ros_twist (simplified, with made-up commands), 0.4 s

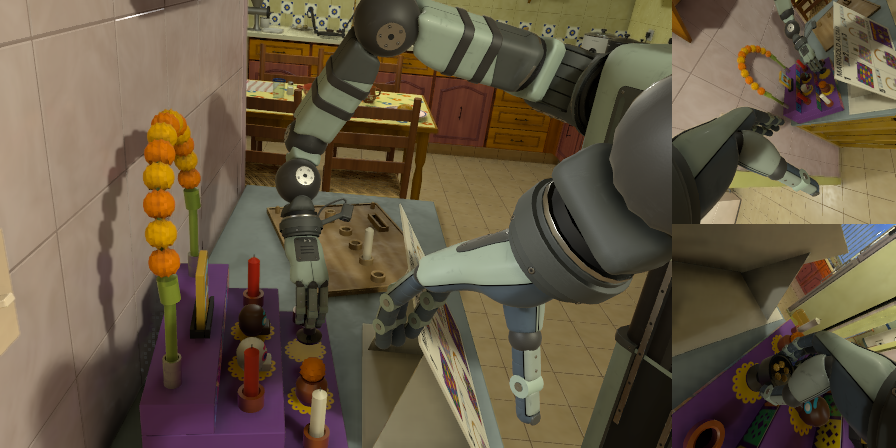R 454 -242 119, 0 -1 -100, 18 98 -1, 41, tips 13 11 104, 18 65 105, 3 65 105, -11 58 102. L 547 205 377, 0 0 -100, -28 96 0, 81, tips 13 10 103, 18 -89 104, 3 -89 105, -11 -90 102. Base. Camera 770 446 614, -41 -81 -41, -91 41 8

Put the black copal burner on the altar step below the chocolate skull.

right_twist: {linear: {x: 0.000, y: 0.000, z: -0.003}, angular: {x: 0.00, y: 0.00, z: 0.00}}
right_gripper: {position: 0.026}
right_thumb: {thumb_x: 0.000, thumb_y: 0.000, thumb_z: 0.000}
right_index: {index_x: 0.000, index_y: 0.000, index_z: 0.000}
right_middle: {middle_x: 0.000, middle_y: 0.000, middle_z: 0.000}
right_ring: {ring_x: 0.000, ring_y: 0.000, ring_z: 0.000}
left_twist: {linear: {x: -0.001, y: -0.001, z: 0.001}, angular: {x: 0.00, y: 0.00, z: 0.00}}
left_gripper: {position: 0.081}
left_thumb: {thumb_x: 0.000, thumb_y: 0.000, thumb_z: 0.000}
left_index: {index_x: 0.000, index_y: 0.000, index_z: 0.000}
left_middle: {middle_x: 0.000, middle_y: 0.000, middle_z: 0.000}
left_ring: {ring_x: 0.000, ring_y: 0.000, ring_z: 0.000}
cmd_vel: {linear: {x: 0.000, y: 0.000}, angular: {z: 0.000}}
